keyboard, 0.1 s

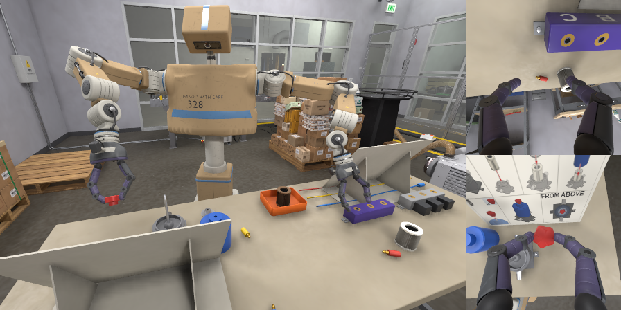R -323 317 483, 18 85 -49, -98 10 -18, 29, tips 0 -22 145, 0 23 145. L 442 434 622, 29 85 -44, 92 -11 38, 78, tips 0 47 146, 0 -47 147. Base. Camera 540, 0 37 93, 100 0 0

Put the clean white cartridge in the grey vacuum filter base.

R> x15 L> d10 s7 k1 q4
